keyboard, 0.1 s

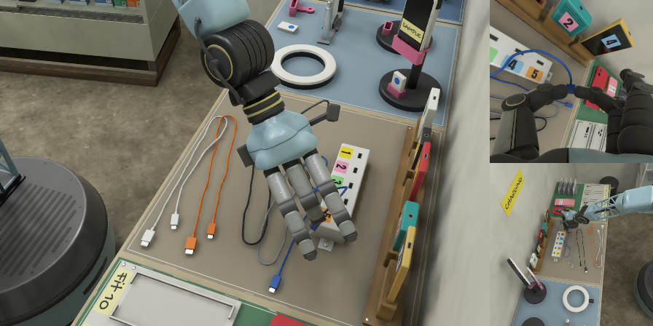R 109 623 465, 44 74 -51, 0 -57 -82, 9, tips 0 -18 159, 30 95 176, 0 14 160, -30 95 176. Camera 721, 0 73 68, 100 1 0

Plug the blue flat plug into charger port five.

> d6 r3 w4 i2 e1 l4 x9 thumb 0 1 -1 middle 0 -2 -2
